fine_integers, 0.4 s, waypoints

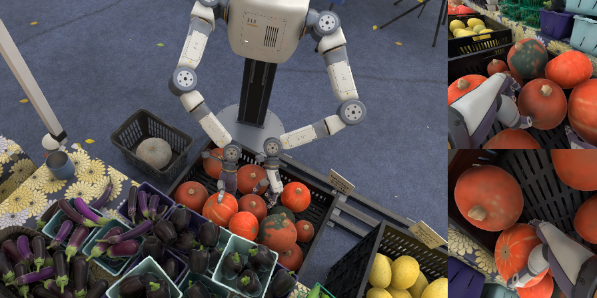R 699 -6 702, 98 7 -20, -20 -1 -98, 96, tips 14 -18 119, 22 124 112, 4 124 115, -12 121 113, -29 115 95. L 624 152 688, 48 -36 -80, -56 -83 4, 41, tips 13 -7 124, 14 -82 125, 6 -44 69, -10 -41 62, -21 -40 56. Base. Camera 1269 101 2006, -53 -10 -84, -25 97 5
69925,-595,70215,-13852,13052,-10581,9600,1393,-1763,11868,2171,12371,11167,406,12447,11539,-1215,12095,11319,-2851,11472,9455,62379,15173,68765,26739,-7937,8724,4056,1318,-725,12383,1440,-8158,12477,614,-4405,6931,-959,-4134,6180,-2097,-4022,5575,0,0,0

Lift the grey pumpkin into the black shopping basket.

70196,-970,71938,-13769,13008,-10639,9600,1320,469,12481,2008,10470,11937,505,9914,12131,-1114,10758,11805,-2852,11477,9465,62854,14526,68662,26596,-8193,8714,2526,1529,-1371,12416,1563,-7825,12518,617,-4405,6866,-964,-4129,6152,-2105,-4029,5541,-1,1,1
